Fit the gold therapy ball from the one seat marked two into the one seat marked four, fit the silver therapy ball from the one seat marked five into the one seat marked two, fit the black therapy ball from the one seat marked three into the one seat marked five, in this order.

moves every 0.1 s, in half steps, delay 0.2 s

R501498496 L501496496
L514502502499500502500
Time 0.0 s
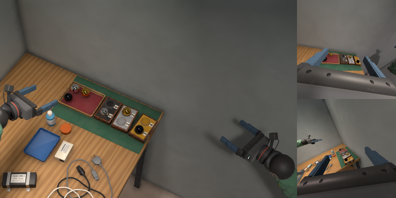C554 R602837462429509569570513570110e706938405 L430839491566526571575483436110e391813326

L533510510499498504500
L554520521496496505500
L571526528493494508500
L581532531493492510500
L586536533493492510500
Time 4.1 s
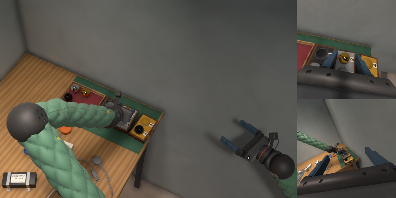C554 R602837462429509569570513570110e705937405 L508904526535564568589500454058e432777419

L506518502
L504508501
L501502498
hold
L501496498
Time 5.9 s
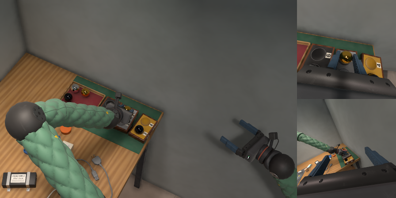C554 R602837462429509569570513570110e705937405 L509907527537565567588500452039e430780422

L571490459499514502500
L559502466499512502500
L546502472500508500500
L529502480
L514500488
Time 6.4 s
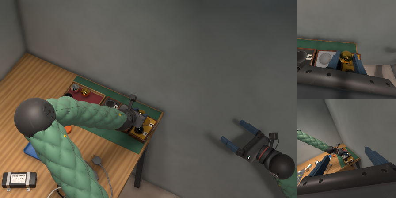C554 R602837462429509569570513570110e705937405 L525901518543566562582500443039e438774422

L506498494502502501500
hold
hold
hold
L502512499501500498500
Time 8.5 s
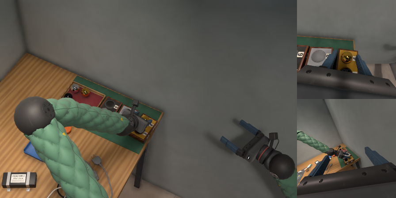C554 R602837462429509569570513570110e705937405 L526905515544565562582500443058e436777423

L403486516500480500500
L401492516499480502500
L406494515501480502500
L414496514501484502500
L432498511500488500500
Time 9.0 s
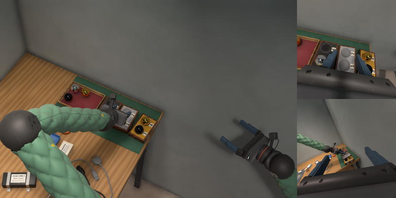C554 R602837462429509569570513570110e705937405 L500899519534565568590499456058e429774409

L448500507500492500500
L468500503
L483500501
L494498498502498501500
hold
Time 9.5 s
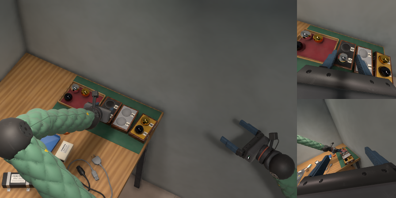C554 R602837462429509569570513570110e705938405 L483900522527565571594499465058e424775404

hold
hold
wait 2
L502496499
hold
hold
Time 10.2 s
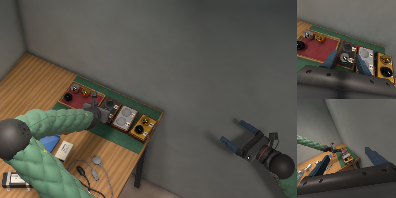C554 R602837462429509569570513570110e705938405 L482900522526565572594500466058e423775404

hold
L503516503499500502500
L503536509
L505542512
L504538507
L503526503
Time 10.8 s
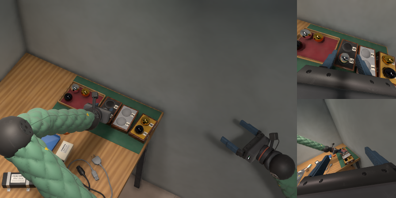C554 R602837462429509569570513570110e706937405 L483904524526565572594500466058e423778408

L502512501
hold
hold
L501496498500500500470
hold
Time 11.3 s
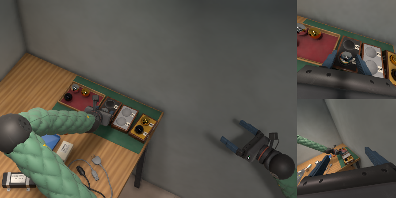C554 R602837462429509569570513570110e706937405 L483911525526565572594500466058e421783413

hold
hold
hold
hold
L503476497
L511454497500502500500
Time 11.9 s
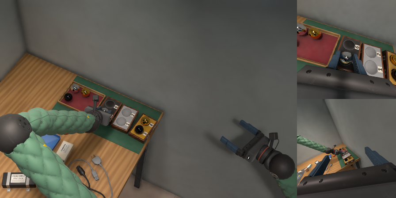C554 R602837462429509569570513570110e706937405 L483911526526565571594500466039e421783413

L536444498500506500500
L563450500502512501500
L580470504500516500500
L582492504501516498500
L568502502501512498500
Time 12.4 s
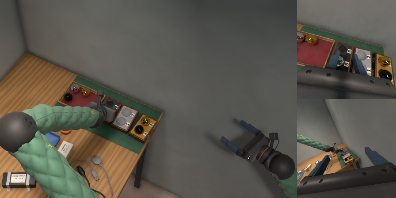C554 R602837462429509569570513570110e706937405 L491902526529565570592501461040e427776411

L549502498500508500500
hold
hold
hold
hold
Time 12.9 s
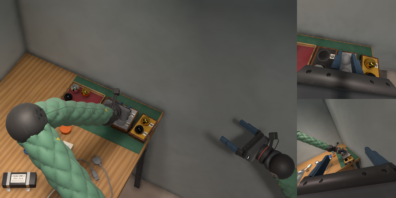C554 R602837462429509569570513570110e705937405 L506902527535565567588500453028e432776418

L499496498
L487492494
L471486491
L453486490500496500500
L437488487500490500530
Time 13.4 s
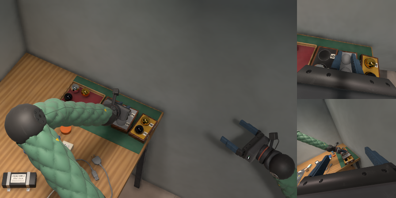C554 R602837462429509569570513570110e705937405 L505901526536565567588500453028e431776417

L435492487500486500500
L435494488502484501500
L447498490502486501500
L461500492500490500500
L476500495
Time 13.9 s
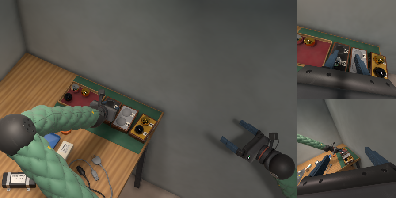C554 R602837462429509569570513570110e706937405 L489899524530565570592500461058e426775407

L487498496
hold
hold
L501496498
hold
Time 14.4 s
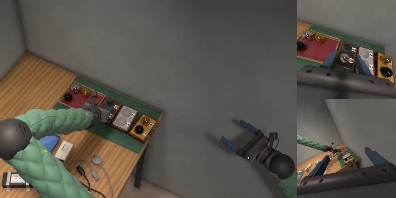C554 R602837462429509569570513570110e705938405 L482900523527565572594500465058e424775404

L501500498
L504516501500498500500
L504534507
L503542509
L504540507
L503526503
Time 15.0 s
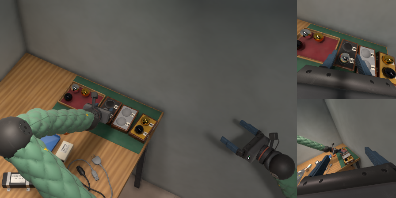C554 R602837462429509569570513570110e706937405 L483904524526565572594500466058e423778408

L502512501
L502502499
hold
hold
L501496498501500502470
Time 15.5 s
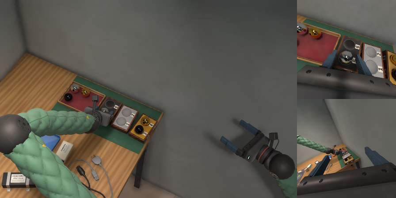C554 R602837462429509569570513570110e706937405 L483912525526565572594500466058e421784413

hold
L501496498500500500500
hold
hold
hold
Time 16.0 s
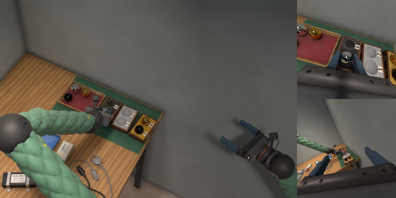C554 R602837462429509569570513570110e706937405 L483912525525565572594501466039e421783413

L502476499
L509454499
L536444498500506500500
L563450498500512500500
L579470501502516501500
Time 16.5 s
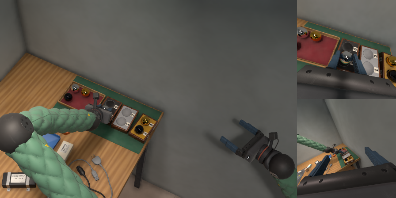C554 R602837462429509569570513570110e706937405 L485906526526565572594500466039e424780411

L581488502502516501500
L571500501501514498500
L554502500501510498500
L532500497
L520498498500502500500
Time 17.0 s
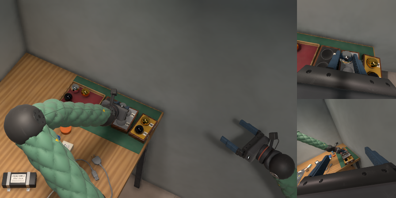C554 R602837462429509569570513570110e705937405 L504902527535565568589500454039e431776417

hold
hold
hold
hold
hold
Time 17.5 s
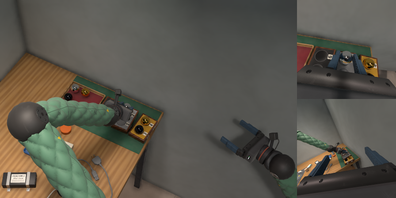C554 R602837462429509569570513570110e706937405 L508903527536565567588500452039e433776419

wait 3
L501514498
L502532501
L502536501
L502526501
L502514499
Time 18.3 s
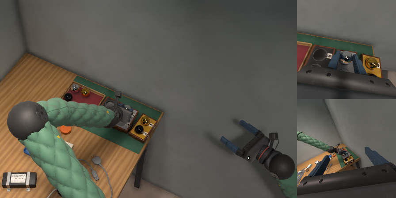C554 R602837462429509569570513570110e705937405 L508908527536565567588500452039e432779422

L503506497502502501519
L501500496
hold
hold
hold
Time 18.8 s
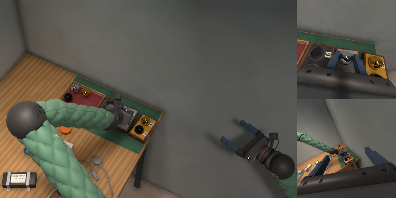C554 R602837462429509569570513570110e706937405 L508912527537564567588501452053e430784425

hold
L500474492
L501452482
L516442455500504500500
L534448431498506501500
L545462422498508501500
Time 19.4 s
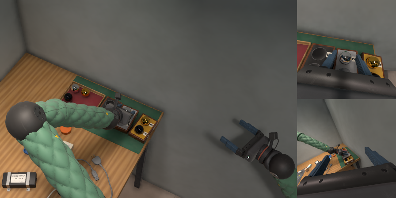C554 R602837462429509569570513570110e705937405 L508907526537564567588500452058e431780422

L549480421498510501500
L539496434498508499500
L531500447498506499500
L521502465
L512500481
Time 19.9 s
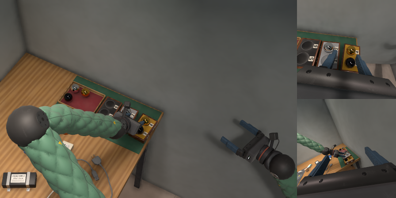C554 R602837462429509569570513570110e705937405 L519899507541566563584500446058e434770412

hold
hold
hold
hold
hold
L503496497
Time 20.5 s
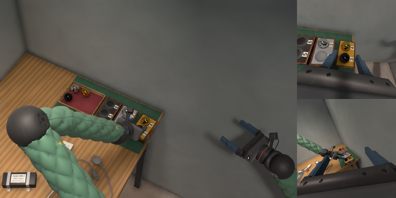C554 R602837462429509569570513570110e705937405 L521900502542566562583500445058e435769412

hold
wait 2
L503518503
L506538506501502502500
L508544509e495542557
L506538506500500500500
